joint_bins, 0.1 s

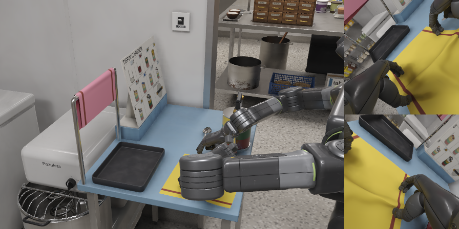R joints 64 34 -78 110 -150 80 -112, 487 -91 835, 2 -5 -100, 99 11 1, 50, tips 15 14 124, 24 79 125, 6 79 126, -10 40 66, -22 39 60. L joints 94 39 -117 119 35 -61 96, 450 112 835, 1 -4 -100, -99 12 -1, 60, tips 15 -10 125, 24 -84 125, 6 -85 126, -9 -40 66, -21 -39 60. Torso joints 278. Base. Camera 15 1025 1642, 45 -77 -45, -87 -50 0

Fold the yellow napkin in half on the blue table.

128 128 128 128 128 128 128 133 128 128 128 128 128 128 128 128 128 128 128 128 128 128 128 128 128 128 128 128 128 128 159 128 128 128 128 128 128 128 128 128 128 128 128 128 128 128 128 128 128 128
